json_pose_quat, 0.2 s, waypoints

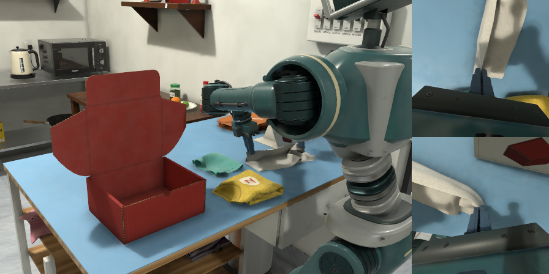R 421 -333 48, -18 1 -98, 41 -91 -8, 2. L 480 -108 50, -17 -24 -96, -97 21 12, 2. Base. Camera -428 869 570, 72 -60 -33, -63 -78 3
{"right": {"position": [0.421, -0.333, 0.048], "rotation": [0.024, -0.973, -0.213, 0.086], "gripper": 0.002}, "left": {"position": [0.480, -0.108, 0.050], "rotation": [0.144, 0.628, -0.764, 0.040], "gripper": 0.002}, "base": [0.000, 0.000, 0.000]}

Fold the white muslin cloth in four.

{"right": {"position": [0.429, -0.334, 0.033], "rotation": [0.027, -0.972, -0.213, 0.093], "gripper": 0.000}, "left": {"position": [0.489, -0.111, 0.034], "rotation": [0.149, 0.627, -0.764, 0.034], "gripper": 0.000}}
